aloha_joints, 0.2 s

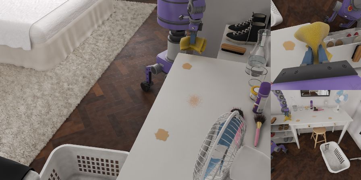R joints 32 16 9 25 -23 10 -55, 417 -314 856, 0 0 -100, -49 87 0, 20. Torso joints 105. Base. Camera 1353 -1473 1678, -62 46 -64, 63 78 -4
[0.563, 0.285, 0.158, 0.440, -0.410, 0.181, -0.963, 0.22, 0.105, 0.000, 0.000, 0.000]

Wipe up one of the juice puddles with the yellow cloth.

[0.562, 0.285, 0.158, 0.440, -0.409, 0.181, -0.962, 0.12, 0.105, 0.000, 0.000, 0.000]
